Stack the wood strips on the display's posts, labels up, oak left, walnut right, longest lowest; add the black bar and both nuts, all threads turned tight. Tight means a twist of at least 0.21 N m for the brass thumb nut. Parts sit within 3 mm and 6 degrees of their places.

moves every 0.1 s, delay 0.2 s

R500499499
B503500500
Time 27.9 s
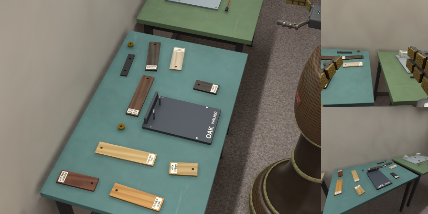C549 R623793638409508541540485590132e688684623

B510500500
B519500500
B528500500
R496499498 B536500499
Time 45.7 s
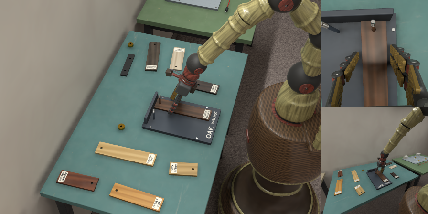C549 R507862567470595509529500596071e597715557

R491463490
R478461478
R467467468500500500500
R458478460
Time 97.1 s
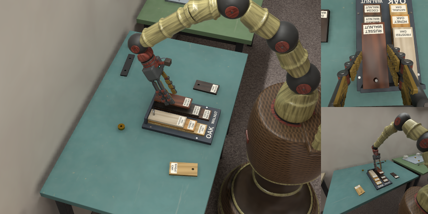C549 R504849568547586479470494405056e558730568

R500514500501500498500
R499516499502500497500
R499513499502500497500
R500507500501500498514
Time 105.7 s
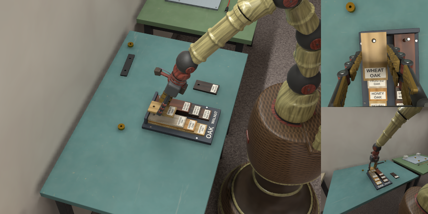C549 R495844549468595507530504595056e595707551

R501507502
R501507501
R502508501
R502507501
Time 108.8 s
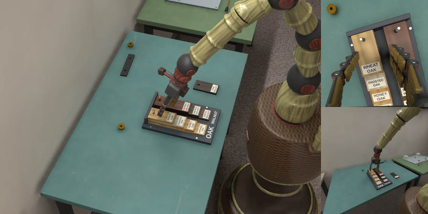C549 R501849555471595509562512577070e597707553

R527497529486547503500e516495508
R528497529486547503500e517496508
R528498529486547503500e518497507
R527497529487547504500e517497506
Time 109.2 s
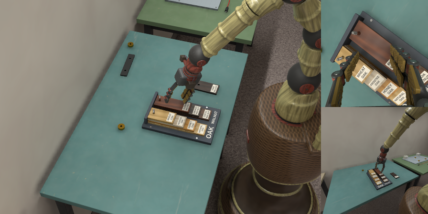C549 R512848567472596509595526518070e605705557

R527497529487547504500e517497505
R528497528487547504500e517497504
R528497528487547503500e515497504
R527497529487547503500
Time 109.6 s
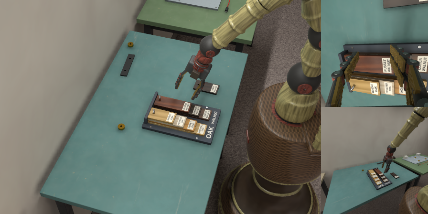C549 R524848578472596509581529449070e614703559

R527498529487547504500
R527500528487546504500
R528506527487545504500
R525513527488543503500
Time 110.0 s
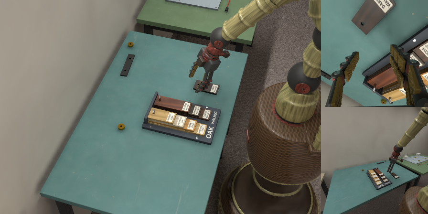C549 R535847590472596509528517406070e621702560

R520523521491534502500
R514528515494523501500
R508524507497512501500
R504515503
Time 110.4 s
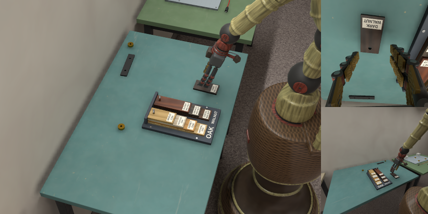C549 R544854599473596509473501404070e617704564

R502506501
R502502500
R501499500
hold
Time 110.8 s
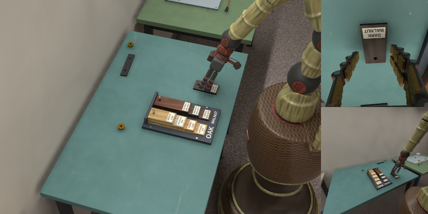C549 R545860601473596509467500406070e614706566

hold
hold
R501499499
hold
hold
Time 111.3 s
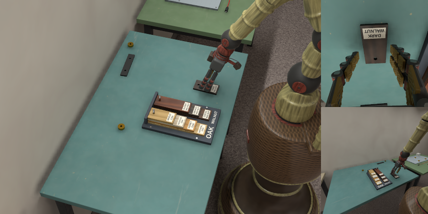C549 R546860600473596509467500406070e614706566

hold
R501504500
R500510500500500500460
R500512500500500500460
R500509500500500500460
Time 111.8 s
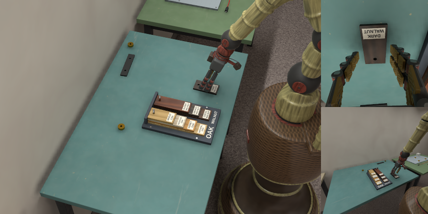C549 R546862600473596509467500406070e612707567

R501504500
R502501499
R502499500500500500460
R501499500500500500460
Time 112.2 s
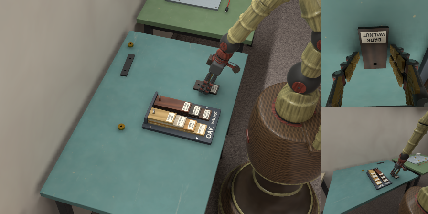C549 R545866600473596509467500406062e610709568

R501499500500500500490
R501499500500500500490
R501499500500500500490
hold
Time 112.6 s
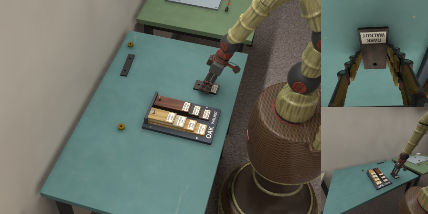C549 R545865600473596509467500406056e610709568

hold
R501495500
R498490498
R490484493
R480481488
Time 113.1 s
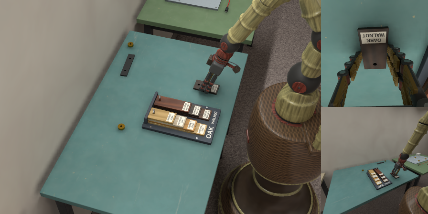C549 R545864600473596509467500406056e611707567

R468477481499499501500
R458473475
R453470471499499502500
R450470469499499502500
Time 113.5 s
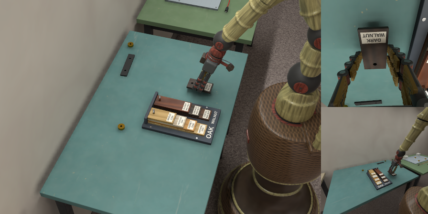C549 R533855593473596509467500405056e610704564

R450470469498499502500
R450472469498498502500
R450475470
R453482472
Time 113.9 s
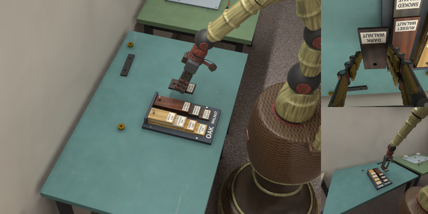C549 R511844581471595508469499405056e605704560

R460493477499499502500
R471504482
R484510490
R494509496
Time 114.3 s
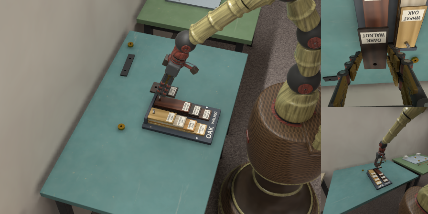C549 R494841571470595507470498405056e595707558

R500505500499500501500
R502501501
hold
hold
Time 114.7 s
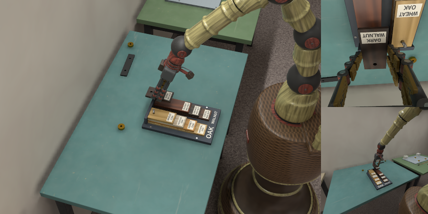C549 R492844570470595506470497405056e593708558

hold
hold
R501498501
R501498502
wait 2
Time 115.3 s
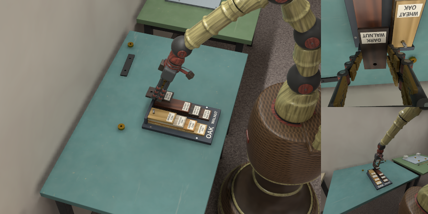C549 R492844570470595506470497405056e592708558

hold
R505499500
R510499499
R516499499
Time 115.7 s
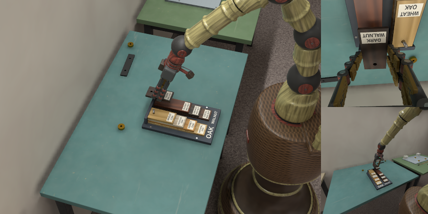C549 R493844570470595506470497405056e593708558

R518500499
R517500499
R513500499
R508500500
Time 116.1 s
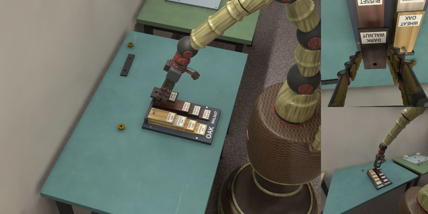C549 R499845569469595507470497405056e597706558

R505500500
R503501501
R502502501
R501504501
